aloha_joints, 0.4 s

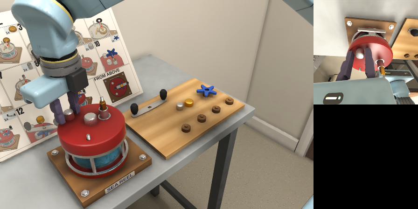R joints -21 50 31 70 -48 79 -167, 569 370 130, 0 0 -100, 30 -95 1, 28. Torso joints 474. Camera 137 515 449, 62 -52 -59, -65 -76 -1
[-0.358, 0.876, 0.539, 1.221, -0.839, 1.370, -2.916, 0.38, 0.474]

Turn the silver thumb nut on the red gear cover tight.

[-0.363, 0.878, 0.539, 1.217, -0.840, 1.372, -2.917, 0.00, 0.474]
